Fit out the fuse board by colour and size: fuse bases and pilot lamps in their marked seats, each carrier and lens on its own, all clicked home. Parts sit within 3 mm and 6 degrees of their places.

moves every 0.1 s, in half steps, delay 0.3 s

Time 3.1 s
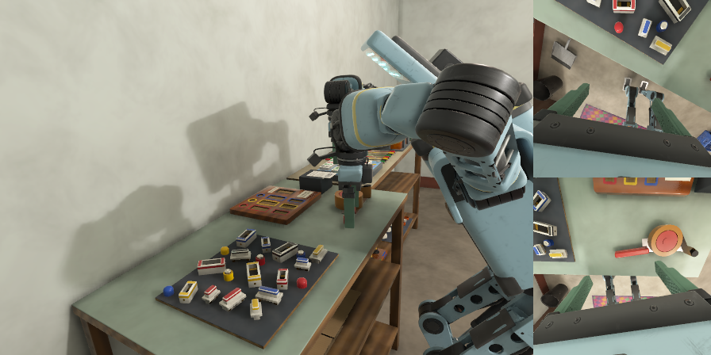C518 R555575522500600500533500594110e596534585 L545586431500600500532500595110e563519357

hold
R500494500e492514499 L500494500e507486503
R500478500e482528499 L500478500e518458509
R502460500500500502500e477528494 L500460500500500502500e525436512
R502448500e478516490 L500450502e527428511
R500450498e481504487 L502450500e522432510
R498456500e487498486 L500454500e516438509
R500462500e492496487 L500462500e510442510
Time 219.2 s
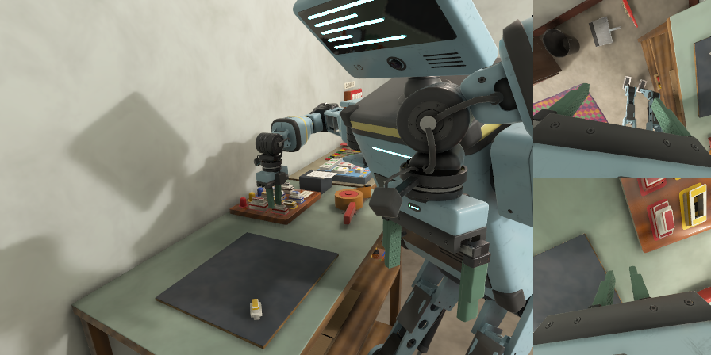C518 R498611513500600500569500572027e552547567 L545571341500600500463500593110e609492304

R484500393500520500500
R484500393500522500500
R486500393498522500500e402502423
R486500393498520500500e409500413
R484500393500520500500e416502408
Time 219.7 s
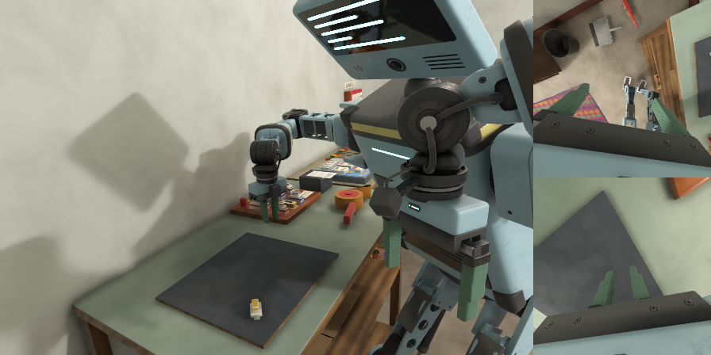C518 R493611484499600501582500558027e521549555 L545571341500600500463500593110e609493304

R484502393500520500500e425506402
R484500391500520500500e432500399
R487502395500520500500
R484498393498520500500
R484498391498520500500
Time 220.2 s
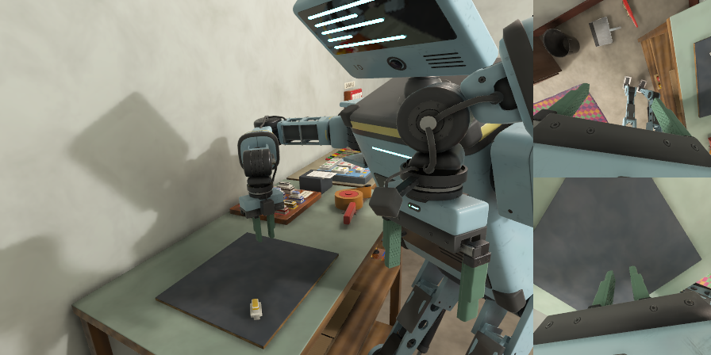C518 R489611452500600500592500540027e493550525 L545571341500600500463500593110e609493304

R485504395500520500500
R485506395500520500500
R486508401498520500500
R488514413498520502500
R492530449498516502500
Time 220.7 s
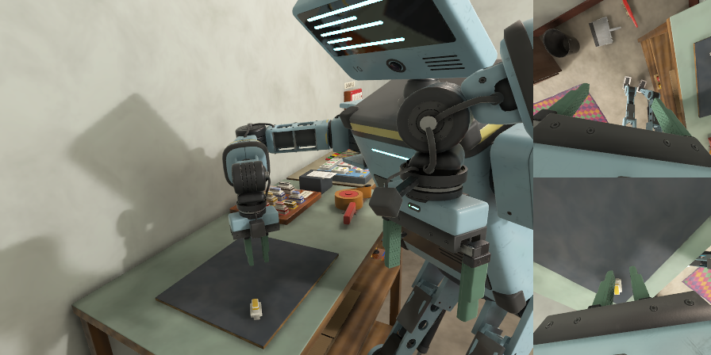C518 R484611424500600501598499521027e484552497 L545571341500600500463500593110e609493304

R499546482498510500500e503518481
R500542502500506500500
R498528502
R500516502
R500504500
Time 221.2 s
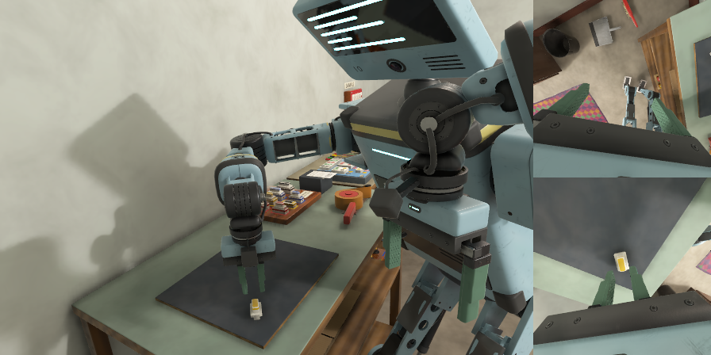C518 R482617408500600500600500508027e483555485 L545571340500600500463500593110e609493304

R500500500
hold
R500502500
R502510500498498500500
R502520500
R502524500
